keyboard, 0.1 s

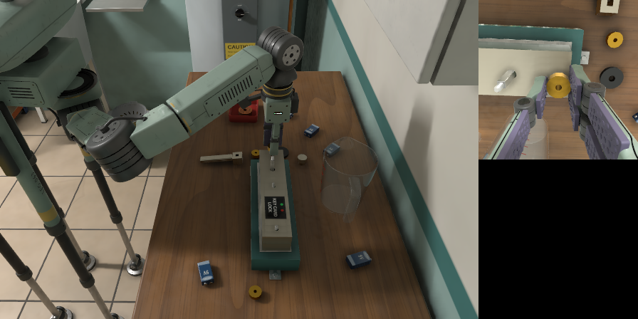R 74 575 672, 0 100 0, -2 0 100, 23. Base. Camera 702, -1 68 73, 100 2 0

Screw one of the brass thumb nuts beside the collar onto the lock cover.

> s1 x9
